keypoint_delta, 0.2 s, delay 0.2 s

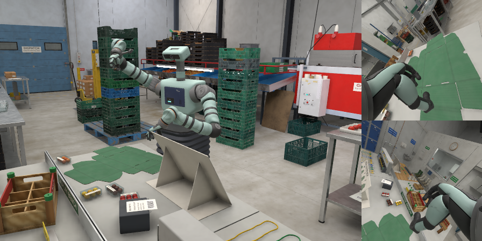R -373 109 1643, 16 94 -31, -32 -24 -92, 22, tips 13 15 90, 13 63 91, 5 36 63. L -155 518 1585, -4 100 2, 99 4 -10, 22, tips 13 -15 90, 14 -63 91, 5 -36 62. Base. Camera 655, 0 24 97, 100 -1 0

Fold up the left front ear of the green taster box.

R500500500502501505499499496t500500500i500500500m500500500 L550560521475504500467492501t500500500i500500500m500500500 B500500500
